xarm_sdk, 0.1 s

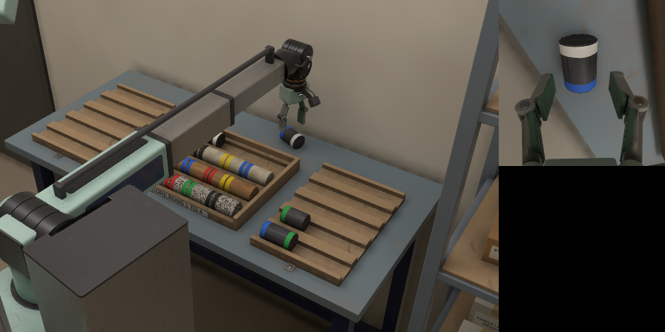R 113 -878 51, 0 1 -100, 22 98 1, 60. Base. Camera -827 426 1082, 52 -61 -60, -76 -65 1
arm.set_servo_cartesian([113.5, -877.7, 51.1, 179.7, 0.1, 167.4])
arm.set_gripper_position(528)
base.move(0.0, 0.0, 0.0)

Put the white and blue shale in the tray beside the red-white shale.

arm.set_servo_cartesian([110.9, -879.3, 49.1, 179.8, 0.0, 167.3])
base.move(-0.1, 0.0, 0.0)
